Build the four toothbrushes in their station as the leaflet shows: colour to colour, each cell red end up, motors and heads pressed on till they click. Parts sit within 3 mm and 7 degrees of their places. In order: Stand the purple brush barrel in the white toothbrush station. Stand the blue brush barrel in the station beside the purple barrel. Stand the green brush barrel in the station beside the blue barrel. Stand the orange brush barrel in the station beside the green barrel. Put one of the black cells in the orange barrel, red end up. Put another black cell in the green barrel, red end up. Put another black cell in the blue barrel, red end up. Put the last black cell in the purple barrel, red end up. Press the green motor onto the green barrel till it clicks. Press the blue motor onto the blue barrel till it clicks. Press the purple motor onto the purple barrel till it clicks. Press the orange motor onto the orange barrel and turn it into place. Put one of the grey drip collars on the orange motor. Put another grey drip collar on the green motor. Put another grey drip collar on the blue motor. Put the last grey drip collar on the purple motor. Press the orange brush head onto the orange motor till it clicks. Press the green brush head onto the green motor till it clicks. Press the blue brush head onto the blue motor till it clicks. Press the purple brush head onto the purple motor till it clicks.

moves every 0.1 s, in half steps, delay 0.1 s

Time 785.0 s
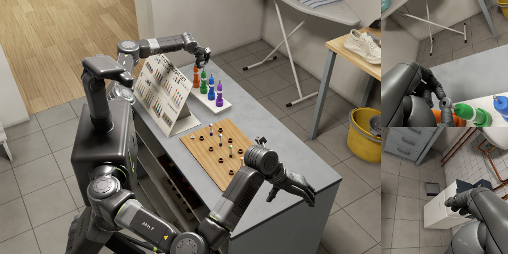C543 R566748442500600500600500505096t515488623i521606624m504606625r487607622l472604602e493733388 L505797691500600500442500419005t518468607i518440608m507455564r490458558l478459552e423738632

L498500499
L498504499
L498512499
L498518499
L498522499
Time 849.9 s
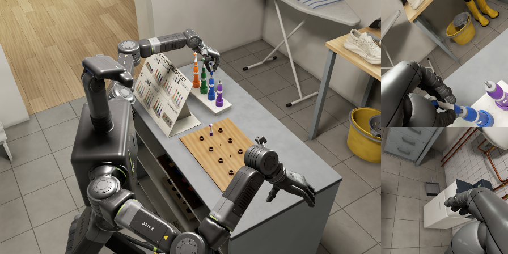C543 R566748442500600500600500505096t515488623i521606624m504606625r487607622l472604602e493733388 L516790676499600501410500457004t514465624i524446626m507445625r490457556l478458551e424738632

L498498499500498500500
L498498499500494500500
L500498497500492500500
L498506496500494500500
L498514496
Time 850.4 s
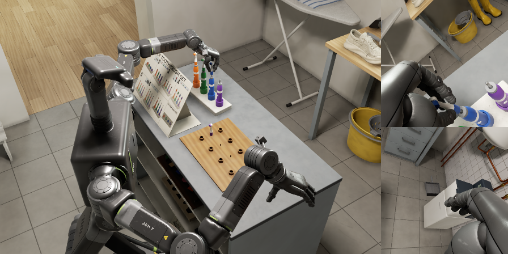C543 R566748442500600500600500505096t515488623i521606624m504606625r487607622l472604602e493733388 L516791676499600501412500453004t515465624i524446626m506446625r490457556l478458551e424738632

L497520497t501488496
L498522499t502486495i498508497
L498516499t502485495i498509497m500506497
L498518496t502484495m500507497
L498520496
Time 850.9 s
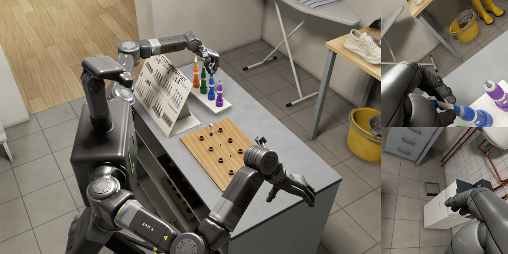C543 R566748442500600500600500505096t515488623i521606624m504606625r487607622l472604602e493733388 L516793676500600501412501452004t515465624i524446626m506446625r490457556l478458551e424738632

L498524499
L500522500
L498520499
hold
hold
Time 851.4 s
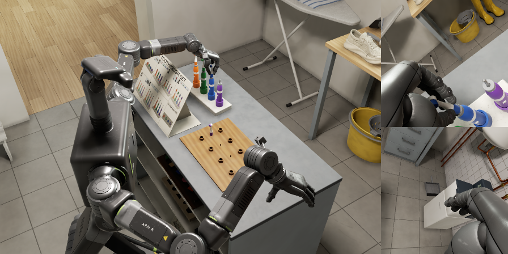C543 R566747442500600500600500505096t515488623i521606624m504606625r487607622l472604602e493733388 L516795676501600501412501452004t515465624i525446626m506446625r490457556l478458551e424739632

hold
L498518499
L498512499
L498506499
L498500499
L498494499
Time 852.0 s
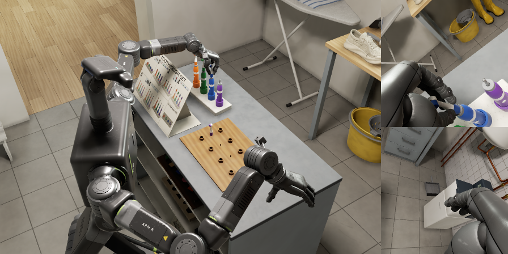C543 R566748442500600500600500505096t515488623i521606624m504606625r487607622l472604602e493733388 L516795676500600501412500452004t515465624i525446626m506446625r490457556l478458551e424739632

L500490497
L500488497t502487496m500506497
L498488496t502490496i497507497m500505497
hold
L498502496
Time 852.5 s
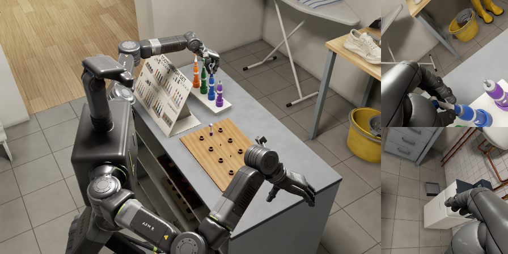C543 R566748443500600500600500505096t515488623i521606624m504606625r487607622l472604602e493733388 L516793676499600501412500452004t515466624i524446626m507446625r490457556l478458551e424738632

L498510499
L498508499
hold
Lt502486496
Lt502485495i498508497m499506498
Lt502483494i498509496m499506497
L497502497500504500500m499507497
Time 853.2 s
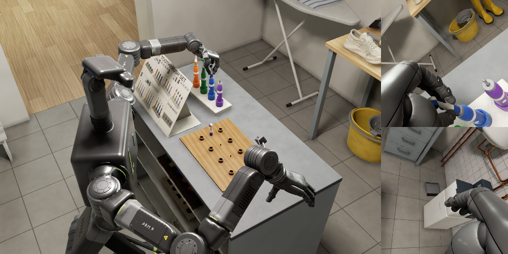C543 R566748442500600500600500505096t515488623i521606624m504606625r487607622l472604602e493733388 L516795676500600501412500452004t515465624i524446625m506446625r490457556l478458551e424738632

L497502497500508500500
Lt502484495
hold
hold
L500502497500506503500
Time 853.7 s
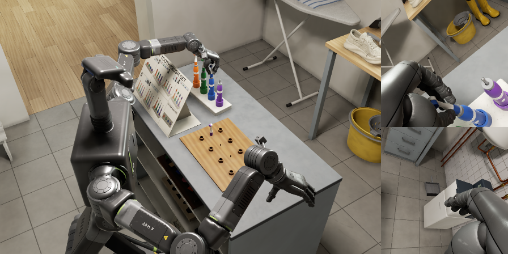C543 R566748442500600500600500505096t515488623i521606624m504606625r487607622l472604602e493733388 L516795676500600501410500456004t515465624i524446625m506446625r490457556l478458551e424738632

L500502497500510503500
hold
L497502497500502500500
hold
hold
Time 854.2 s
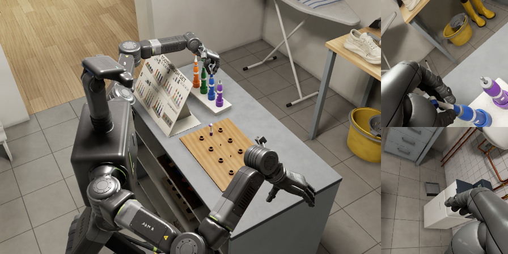C543 R566748442500600500600500505096t515488623i521606624m504606625r487607622l472604602e493733388 L516795676499600501409500459004t515465624i524446625m506446625r490457556l478458551e424739632

L498500496t501488496i498507497m500505497
Lt500496499i499502499m500502499
Lt500501500i500499500m500499500
L498498499t500501500i500499500m500499500
L498494499t500502500i500498500m500498500
L500488497t500502500i500498500m500497500
L498474496t500506500i500493500m500492500r500501501l500501501
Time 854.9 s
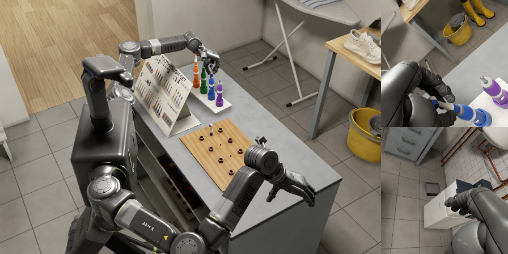C543 R566748443500600500600500505096t515488623i521606624m504606625r487607622l472604602e493733388 L516794676499600501409499459009t515467624i524443626m506444625r490457556l478458551e424739632

L498456496t500511500i500487500m500486500r500501502
L497438497t500515500i500483500m500483500r500502506l501502505
L497430492i500487500m500487500r500501504l501501504
L497448463500494500500t500505500r501503504
L496478431500486500500r500501505l501501503
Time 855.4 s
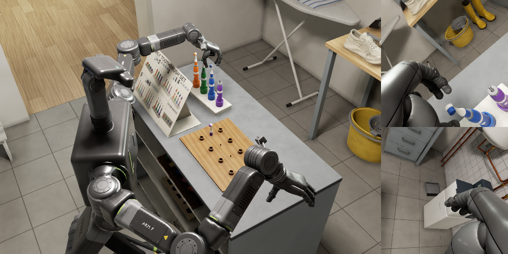C543 R566748442500600500600500505096t515488623i521606624m504606625r487607622l472604602e493733388 L516781673499600501409500458043t515483624i524425626m506425625r490459561l478460555e422737632

L494512411500478500500i500499500e464486499
L493536407500472500500m501499500l501501503e473494501
L494550408498466499500l500500502
L496550412498464499500
L495556414497464500500r500500501
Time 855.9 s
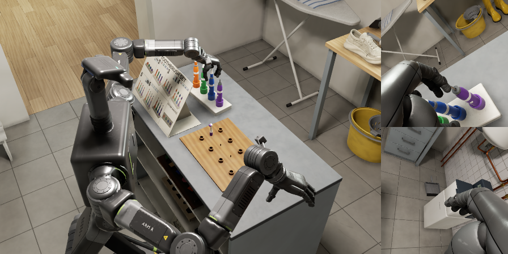C543 R566747442500600500600500505096t515488623i521606624m504606625r487607622l472604602e493733388 L515788652500600501421500438044t515482624i524424626m507423625r490460565l479461559e417734632

L496550415498464499500
L496548415500464500500
L495550414500462500500
L495552414500464500500
L495552414500468500500
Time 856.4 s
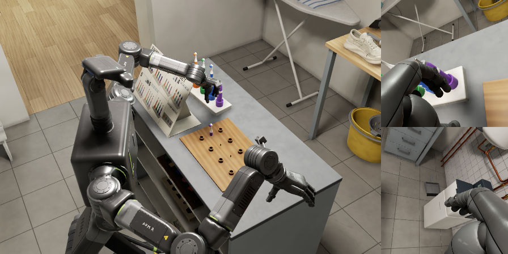C543 R566748442500600500600500505096t515488623i521606624m504606625r487607622l472604602e493733388 L514803630500600501446501416044t515482624i524424626m507423625r490460566l479461559e424739632

L497548421500474500500
L496542431500478500500
L497536448500484500500
L497530463500492500500
L497526479500496500500
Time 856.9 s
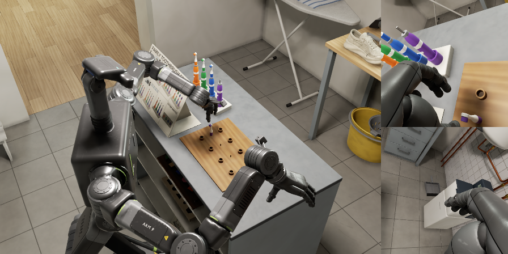C543 R566748442500600500600500505096t515488623i521606624m504606625r487607622l472604602e493733388 L513815613500600501464501407044t515482624i524424626m507423625r490460566l479461559e437750630

L496524489
L497516495
hold
hold
hold
L498512499t500495500i500505500m500505500
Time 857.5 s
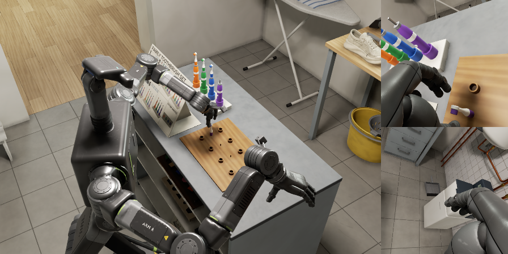C543 R566748442500600500600500505096t515488623i521606624m504606625r487607622l472604602e493733388 L513819611500600501465501406044t515482624i524424626m507423625r490460566l479461559e440753629

L498528499
L497540500i500505500e508506497
L497542500t500497500i500506500m500505500
L500540500498500499500t500497500i500506500m500505500
L498538499t500497500i500506500m500505500
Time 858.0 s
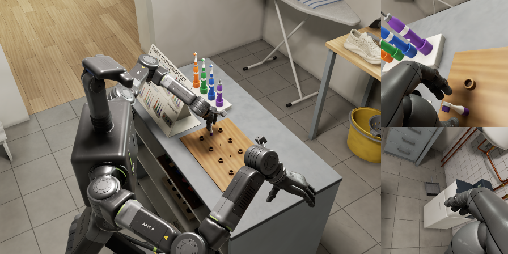C543 R566748442500600500600500505096t515488623i521606624m504606625r487607622l472604602e493733388 L513828611500600501465501406031t515477624i524431626m507430625r490460566l479461559e441756628

L498528499500500500500t500497500i500506500m500505500
L497520497t500496500i500506500m500505500
L497510497i500506500m500505500
Lt500496500i500506500m500505500
Lt500496500i500506500m500505500
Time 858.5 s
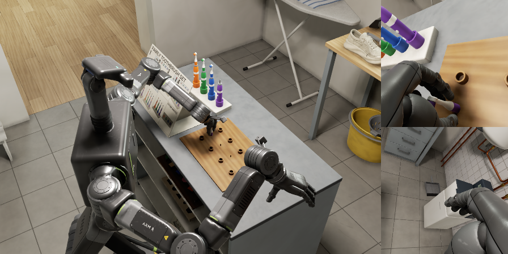C543 R566748442500600500600500505096t515488623i521606624m504606625r487607622l472604602e493733388 L513835611500600500465500406018t515472624i524440626m507438625r490460566l479461559e442758628

Lt500496500i500506499m500505500
Lt500496500i500502499m500505500
Lt500496500m500505500
Lt500496500m499500500
L497496497t500498500
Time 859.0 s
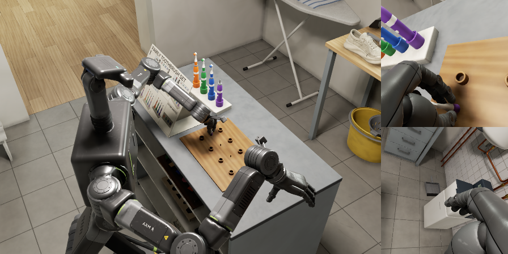C543 R566748442500600500600500505096t515488623i521606624m504606625r487607622l472604602e493733388 L513834611500600500465500406008t515467624i524444625m507444626r490460566l479461559e442758628

L497486497t500494498i499503499m499504498r500500499
L498472499t501489497i498506498m500509497r500500497l501499498
L500454503i498507498m500508497
L501444511t501490497r500500497l501499497
L505436534500498500500r500500497
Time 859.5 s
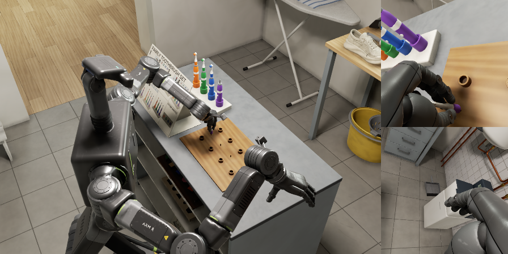C543 R566748442500600500600500505096t515488623i521606624m504606625r487607622l472604602e493733388 L513829611500600500465500406005t516465624i524445625m506445626r490460564l479461558e441756628

L511434554500496500500t500489496r500500497l500500498
L515434568500494500500r500500497l500500498
L517432575500494500500
L517432578500494500500t500490497r500499497l500499498
L517432578501494498500
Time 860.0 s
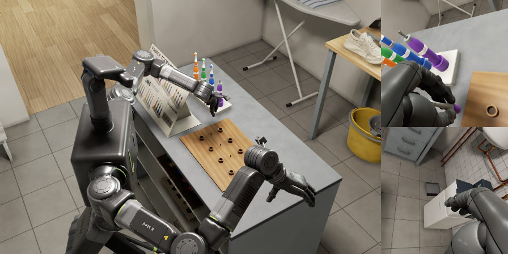C543 R566748442500600500600500505096t515488623i521606624m504606625r487607622l472604602e493733388 L517811628500600500469500405005t515465624i524446625m506445626r490460560l479460554e436747631

L517432578501494498500
L517430575500494500500r500499498l500499498
L516432574500494500500
L516436571501494498500
L515444563503494500500r500499499
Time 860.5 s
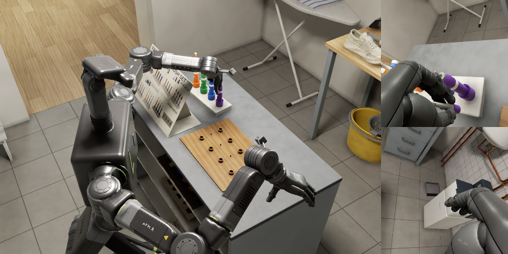C543 R566748442500600500600500505096t515488623i521606624m504606625r487607622l472604602e493733388 L522795646500600500473499404005t515465624i524446625m506445625r490459557l478459552e436745631

L513452553t500488496m500507497
L507466541t500486495i499506497m500508496r499498499
L505480531501498498500t500490497i499505498m500506497
L503496518m499507497
L501506508
